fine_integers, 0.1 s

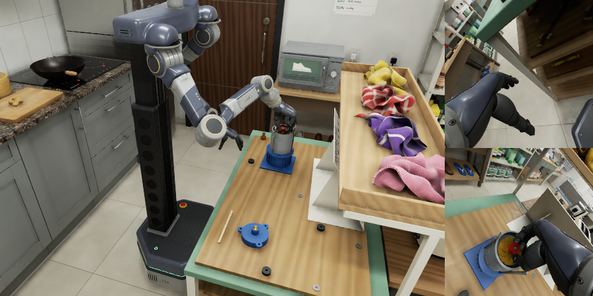R 498 8 999, 1 0 -100, 89 45 1, 16, tips 12 30 123, 24 64 125, 6 59 124, -10 42 56, -22 41 51. L 191 288 669, 0 0 -100, -96 -29 0, 96, tips 15 12 123, 21 -106 124, 4 -106 125, -13 -107 122, -28 -104 102. Base. Camera 614 -1227 1655, -25 81 -53, 95 31 2
49832,823,99859,16421,26729,113,1616,1187,3045,12337,2373,6447,12529,592,5875,12358,-1005,4215,5629,-2167,4146,5141,19060,28814,66900,25267,-18653,-5,9600,1502,1198,12309,2112,-10567,12423,400,-10621,12530,-1256,-10689,12155,-2817,-10437,10222,0,0,0

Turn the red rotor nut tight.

49537,1268,99897,16194,26883,-26,257,1087,3045,12337,2473,6447,12529,591,5979,12358,-1016,4239,5596,-2115,4113,5164,19064,28839,66890,25267,-18651,18,9600,1501,1197,12309,2112,-10565,12424,400,-10619,12530,-1257,-10691,12154,-2817,-10436,10223,3,1,0
